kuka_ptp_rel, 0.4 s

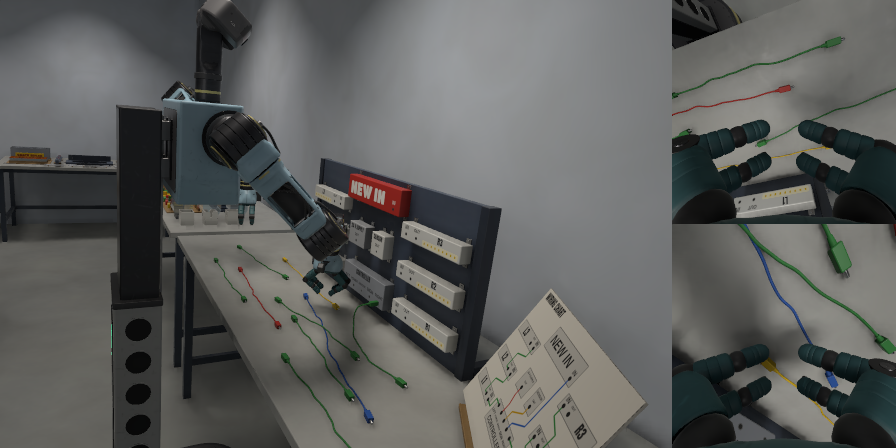R joints 43 12 -74 81 44 -84 -76, 420 6 56, 2 3 -100, -77 64 0, 24, tips 19 -20 109, 19 20 109, -19 20 109, -19 -20 109. L joints 22 111 -59 131 81 -49 -76, 281 408 172, 3 -1 -100, 29 96 0, 23, tips 19 20 109, 19 -20 109, -19 -20 109, -19 20 109. Torso joints 805. Base. Camera -184 -1214 589, 44 87 -22, 90 -43 9

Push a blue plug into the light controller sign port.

R: PTP_REL {A1 3.22, A2 -11.66, A3 -4.77, A4 -11.30, A5 2.39, A6 2.08, A7 -17.86}
R: GRIP(24.5)
L: PTP_REL {A1 0.00, A2 0.01, A3 0.02, A4 0.05, A5 -0.03, A6 -0.02, A7 0.06}
L: GRIP(23.9)
